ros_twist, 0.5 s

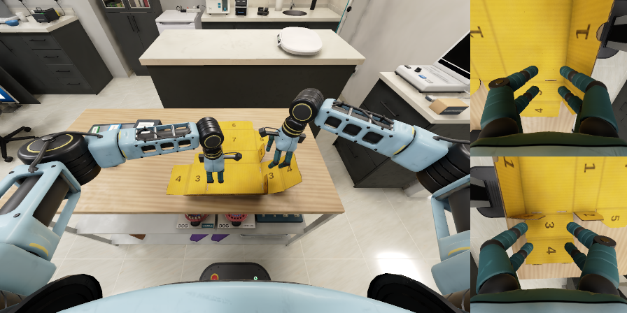R 480 -144 165, 4 16 -99, 100 -1 4, 57, tips 19 -39 131, 19 35 131, -19 35 131, -19 -34 131. L 449 67 91, 1 0 -100, -100 0 -1, 31, tips 19 24 131, 19 -23 131, -19 -24 131, -19 24 131. Base. Head 0 52. Camera 129 -2 620, 61 0 -79, 0 -100 0

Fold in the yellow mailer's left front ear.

right_twist: {linear: {x: -0.029, y: 0.129, z: -0.112}, angular: {x: -0.15, y: 0.04, z: 0.02}}
right_gripper: {position: 0.057}
right_thumb: {thumb_x: 0.000, thumb_y: 0.000, thumb_z: 0.000}
right_index: {index_x: 0.000, index_y: 0.000, index_z: 0.000}
right_middle: {middle_x: 0.000, middle_y: 0.000, middle_z: 0.000}
right_ring: {ring_x: 0.000, ring_y: 0.000, ring_z: 0.000}
left_twist: {linear: {x: -0.168, y: 0.181, z: 0.000}, angular: {x: 0.00, y: 0.00, z: 0.00}}
left_gripper: {position: 0.024}
left_thumb: {thumb_x: 0.000, thumb_y: 0.002, thumb_z: 0.003}
left_index: {index_x: 0.000, index_y: -0.011, index_z: 0.006}
left_middle: {middle_x: 0.000, middle_y: -0.009, middle_z: 0.006}
left_ring: {ring_x: 0.000, ring_y: 0.012, ring_z: 0.006}
cmd_vel: {linear: {x: 0.000, y: 0.000}, angular: {z: 0.000}}
head: {pan: 0.00, tilt: 0.00}
